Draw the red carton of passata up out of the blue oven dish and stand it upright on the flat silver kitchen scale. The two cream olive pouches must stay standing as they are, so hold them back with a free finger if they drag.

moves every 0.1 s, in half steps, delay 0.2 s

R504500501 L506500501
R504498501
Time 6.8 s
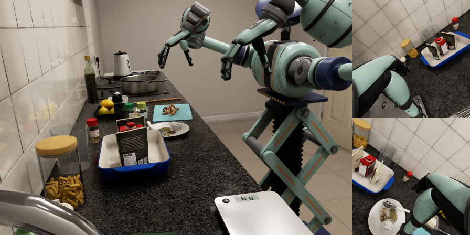C517 R499539560500600499401500484096t515488623i521606624m504606625r487607622e527518643 L545533450499600500599501516096t515512623i521394624m504394625r487393622e638533443

Li501500500r500511501
Li502500500m501500500r500542494
Lm502500500r502564467
Li502500500r503552448
Lr503525455
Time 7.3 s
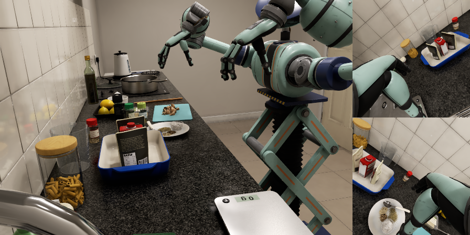C517 R499539560500600499401500484096t515488623i521606624m504606625r487607622e527518643 L546533450499600500599501516096t515512623i522395624m504394625r487421620e639532443

Lr501504475
hold
Li500502501r500499496
L513510491501502504500t500496501i500503501m500504500
L518526478506504510500t500495501i500505501m500503500
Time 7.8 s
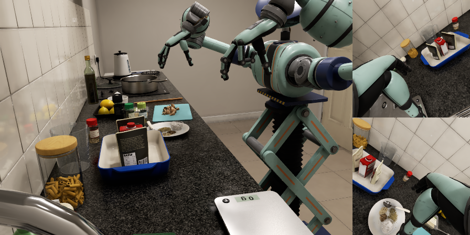C517 R499539560500600499401500484096t515488623i521606624m504606625r487607622e527518643 L546533450499600500599501516096t515512623i524395624m506394625r490460568e639532443

L514542466509504515500t500485503i499509502m500508501r500500497
Re496510493 L504558458508506516500t500499500i500499500m500501500r500501500e462614495
L491566461508508516500i500497500
L462560487508506516500t500506499r500500501
L433546512508506516500e481520503
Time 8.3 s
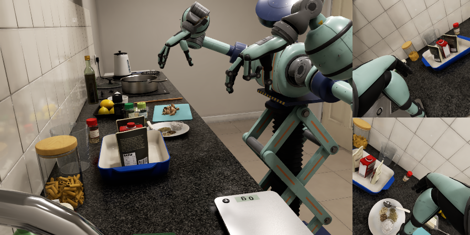C517 R499539560500600499401500484096t515488623i521606624m504606625r487607622e527518643 L546544442488599507599511513089t515504625i524400626m506399626r490460565e630558441

L424530533507506512500t500501500e480486497
L428516540506504510500e481464493
L437510538e475464494
L447506532503498503500e453482499
L449502533501498502500e422508508
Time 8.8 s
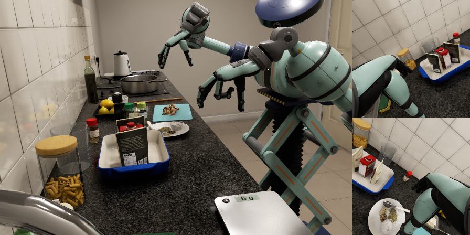C517 R499539560500600499401500484096t515488623i521606624m504606625r487607622e527518643 L526553447477596515597521509096t515508624i524398625m506398625r490460566e626566442

L439500540
L424500551498498500500
L413502559497498495500
L410502564496498493500
L412504565494496492500
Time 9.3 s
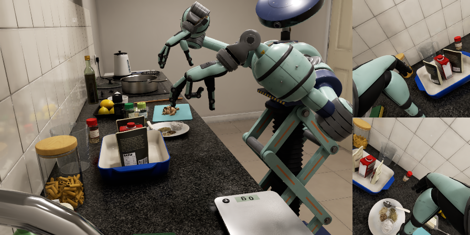C517 R499539560500600499401500484096t515488623i521606624m504606625r487607622e527518643 L507554459478597514597521510096t515508624i524398625m506398625r490460566e608566444

L412508563492496490500
L413512559493496488500
L413516559493494488500
L415524559493494488500
L416532558493496488500
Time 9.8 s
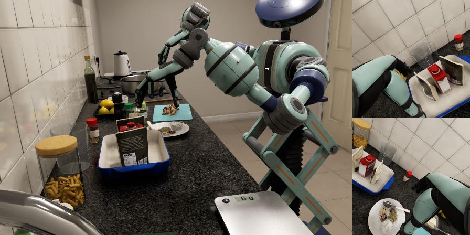C517 R499539560500600499401500484096t515488623i521606624m504606625r487607622e527518643 L482556476489599508599510512096t515508624i524398625m506398625r490460566e578564457

L426536550492496490500
L439540539494496492500
L456538526
L473530516498498500500
L488520507
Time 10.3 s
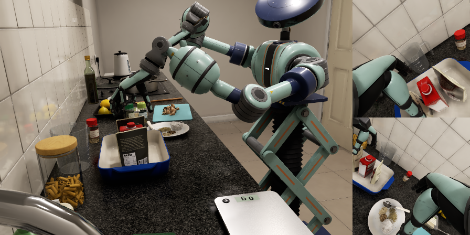C517 R499539561500600499401500484096t515488623i521606624m504606625r487607622e527518643 L462565489500600501599500516096t515508624i524398625m506398625r490460566e558559474

L499508504500500500500
hold
hold
hold
hold
hold
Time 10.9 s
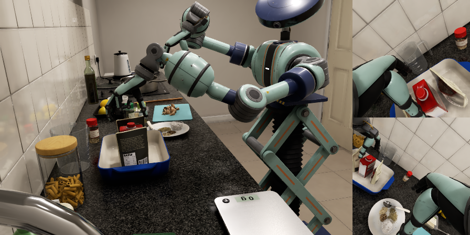C517 R499539561500600499401500484096t515488623i521606624m504606625r487607622e527518643 L459569491500600500599500516096t515508624i524398625m506398625r490460566e556560477

L506496501
L508496502
hold
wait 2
L503520503
L504544507500498500500t500498500i500501500m500502500
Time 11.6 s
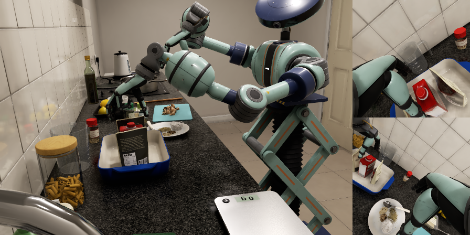C517 R499539560500600499401500484096t515488623i521606624m504606625r487607622e527518643 L459568491500600500599500516096t515508624i524398625m506398625r490460566e556560477

L505558505t500495500i500504500m500505500
L503556503i500504500
L504546501t500497500i500501500m500501500
L506532501t500492501i500504500m500504500r500500499
L506514501t500497500i500502500r500500501
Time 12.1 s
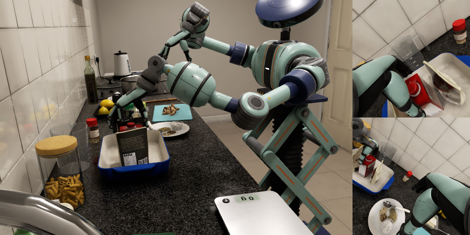C517 R499539560500600499401500484096t515488623i521606624m504606625r487607622e527518643 L459580492500600500599500517087t515504624i524402626m506402625r490460566e558567476

L504504501t500496500i500504500m500505500
L504500501t500497500i500504500m501505500r500500501
L504502501t500496500m501505500
Lt500496500i500504500m500505500
L504500501t500501500i500504500m500505500
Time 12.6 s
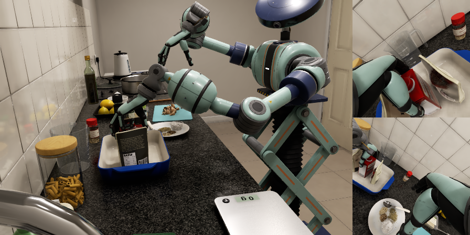C517 R499539561500600499401500484096t515488623i521606624m504606625r487607622e527518643 L459585492500600500599500517077t515498625i524406626m506407625r490460567e559570476

L504502501m500505500
Li500504500m499500500
Li500504500m500499500
Li500504500
Lt500496500i500501500m500502500r500500499
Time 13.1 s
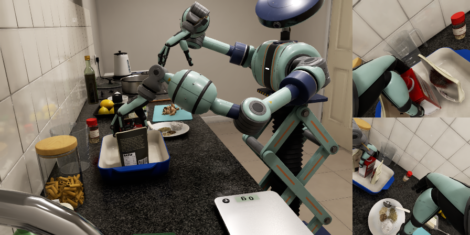C517 R499539560500600499401500484096t515488623i521606624m504606625r487607622e527518643 L459585492500600500599500517072t515499625i523412626m506412625r490460567e559570476

Lt500489500i500504500m500506499r500500497
L504496501t501482500i499508500m500510499
L504484501t501481500i499509500r500500497
L502468500t501480500i499511500m500511499r500500497
L502444500r500500497
L506422501r500500497
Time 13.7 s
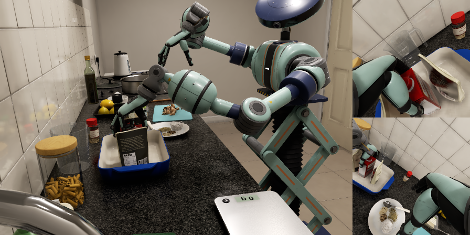C517 R499539560500600499401500484096t515488623i521606624m504606625r487607622e527518643 L459585492500600500599500517068t515497625i523413626m506413625r490460564e559570476

L507402504r500500497
L505390503
L504388501r500499497
L504396501
L506416501
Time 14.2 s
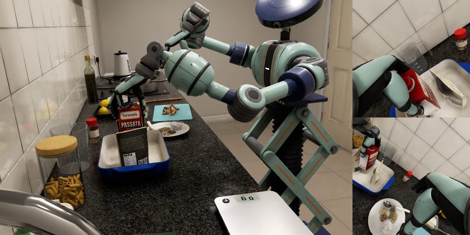C517 R499539560500600499401500484096t515488623i521606624m504606625r487607622e527518643 L459565492500600500599500517068t515497625i523414626m506414625r490460559e555558479

L508444502t500480499r500499499
L506470501
hold
L506496501i500510499r499499499
hold
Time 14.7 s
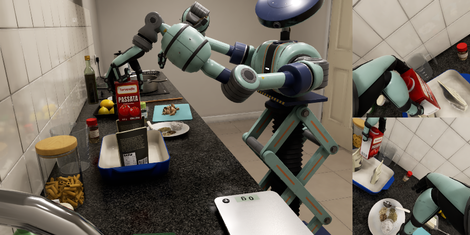C517 R499539560500600499401500484096t515488623i521606624m504606625r487607622e527518643 L459547492500600500599500517068t515497625i523414626m506414625r490458556e552545483

L508494500
L517494490
L529492476502500500500
L546492456
L560490441
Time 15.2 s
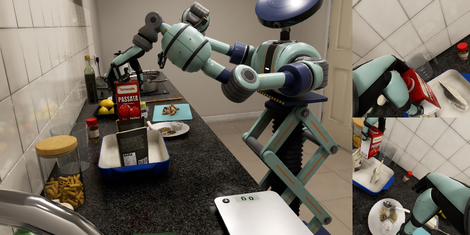C517 R499539561500600499401500484096t515488623i521606624m504606625r487607622e527518643 L460547491500600500599500517068t515497625i524414625m507414625r489457556e552546482

L569490428
L574490424
L577490422
L577492422e544506457
L577494420e545504460
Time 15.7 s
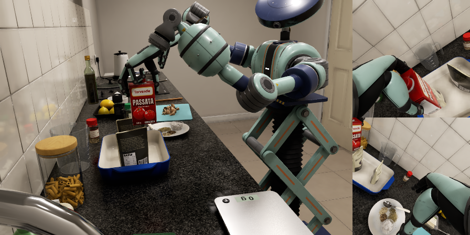C517 R499539560500600499401500484096t515488623i521606624m504606625r487607622e527518643 L474546474500600500599500517068t515497625i524414625m507414625r489457555e563551468

L575498420e546506464
L575498422500498500500
L575500422
L577502422
L575504422t502480500
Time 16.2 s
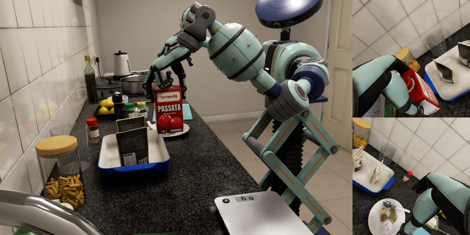C517 R499539560500600499401500484096t515488623i521606624m504606625r487607622e527518643 L494546451500600500598500518068t515497625i524414625m507414625r489457555e579554454

L575506422
L575510422
L574514424
L574518424
L574522426
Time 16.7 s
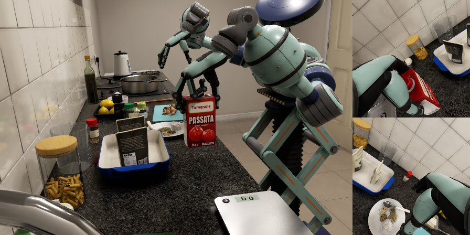C517 R499539560500600499401500484096t515488623i521606624m504606625r487607622e527518643 L513549429500600500598500518068t516497625i524414625m507414625r489457555e598556445

L574528426
L574538427
L571550431500500498500
L566562440e550490496
L559570453500500498500e558476500
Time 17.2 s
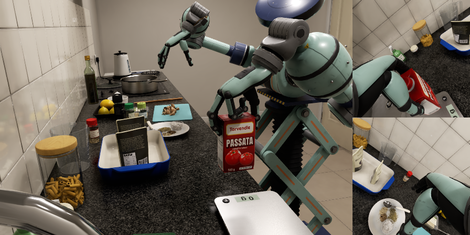C517 R499539560500600499401500484096t515488623i521606624m504606625r487607622e527518643 L532557408500600501598500518068t516497625i524414625m507414625r489457555e617556441

L545570470e545472501
L530562489
L516550502
L508536508500502502500t500480499e494506501
L508526510e486510499
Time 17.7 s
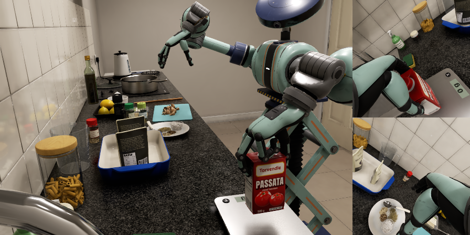C517 R499539560500600499401500484096t515488623i521606624m504606625r487607622e527518643 L543575395501600501598498518068t516497625i524414625m507414625r489457555e636544441

L510520509
L510516509
L510506511
hold
hold
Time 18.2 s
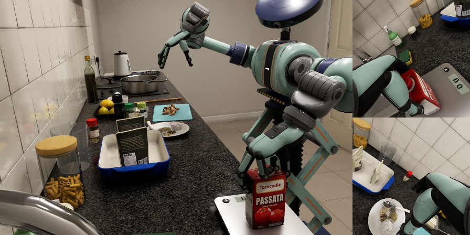C517 R499539560500600499401500484096t515488623i521606624m504606625r487607622e527518643 L543583395501600501598499518068t516496625i524414625m507414625r489457555e638539442

L510502509
hold
L510504509t500485500i499507500m500508499
L510502509t500495500i500502500m500502500
Lt501500500i500499500m500499500
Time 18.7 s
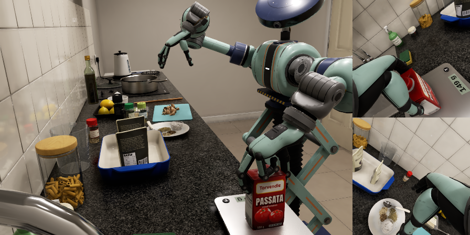C517 R499539560500600499401500484096t515488623i521606624m504606625r487607622e527518643 L543583395501600501598499518068t515497625i524414625m507414625r489457555e638539442

L508500508t500501500
Li500499500m500499500
L511498507i500499500m500499500
Lt500501500i500497500m500497500
L510494509t500506500i500491500m500491500r500501503
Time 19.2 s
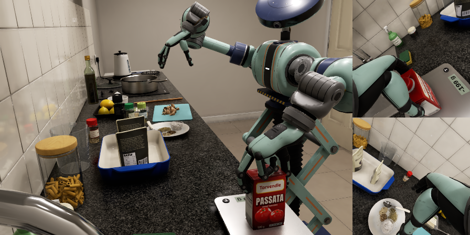C517 R499539560500600499401500484096t515488623i521606624m504606625r487607622e527518643 L543583395501600501598499518072t515500624i524413625m507413625r489457555e638539442

L510490509t500509499i500490500m500488500r500501505
L512474509t500512498i500488500m500487500r500501506
L517456508t500507499m500489500r501501506
L524434510i500494499r501501505
L534418511i500497499r501501504e461568492
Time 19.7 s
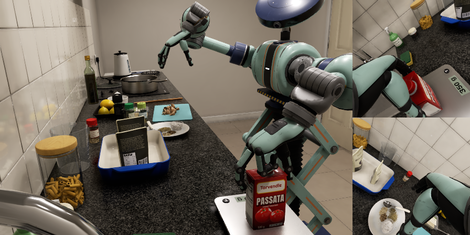C517 R499539560500600499401500484096t515488623i521606624m504606625r487607622e527518643 L543580395501600501598499518093t515509624i524401625m507400626r489458560e638540442

L554418515e485530494
L571426522e522484503
L575442523498500501500e537468507
L561462519e527478507
L536484513e502496500
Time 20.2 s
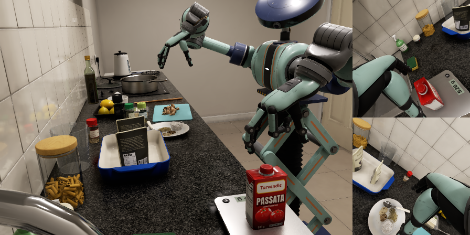C517 R499539560500600500401500484096t515488623i521606624m504606625r487607622e528518643 L551559396501600501598499518096t515512623i524396625m507394626r490460566e639540442

hold
hold
hold
L507500506500500500500
L509500506
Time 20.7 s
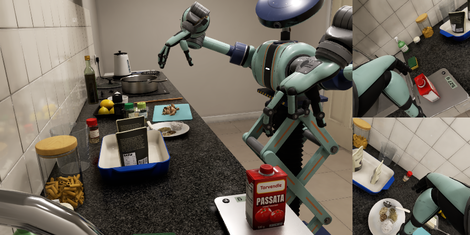C517 R499539560500600499401500484096t515488623i521606624m504606625r487607622e527518643 L558553398500600500598500517096t515512623i524396625m507394626r490460566e647535444

hold
hold
hold
hold
hold
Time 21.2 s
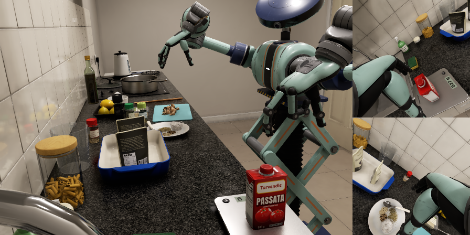C517 R499539560500600499401500484096t515488623i521606624m504606625r487607622e527518643 L558553398500600501598500517096t515512623i524396625m507394626r490460566e646535444

hold
hold
hold
hold
hold
